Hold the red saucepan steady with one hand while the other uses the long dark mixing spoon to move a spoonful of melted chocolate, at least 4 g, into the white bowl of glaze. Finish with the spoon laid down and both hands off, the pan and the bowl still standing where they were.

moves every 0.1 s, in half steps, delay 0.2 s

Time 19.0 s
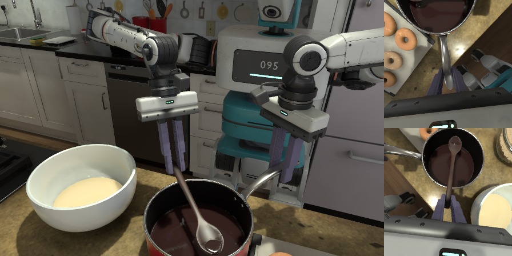C529 R494599377512594469407500463017e439533456 L552598371500600500450500587026e627520372

hold
R499496503
R497492506496500498500
R494484510491500496500
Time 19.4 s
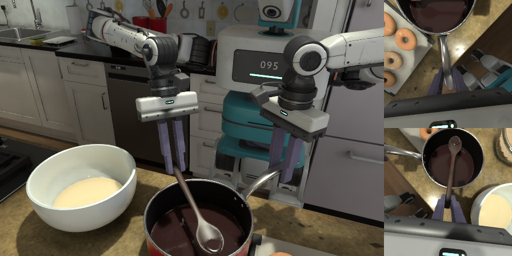C529 R494599377512594469407500463017e439533457 L552598371500600500450500587026e627520372

R494480513489500497500
R494476517489498497500e489502541
R494476517488498495500
R494478513490500494500
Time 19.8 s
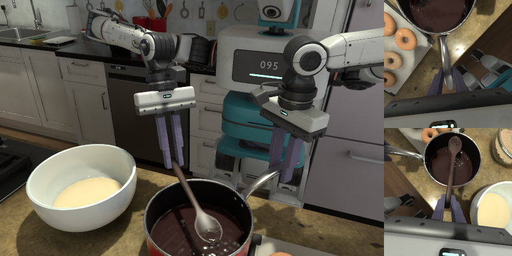C529 R493596379514592463407499463017e437534464 L552598371500600500450500587026e627520372

R496482509493500495500
R499490505496500498500
R499496503497500499500
hold
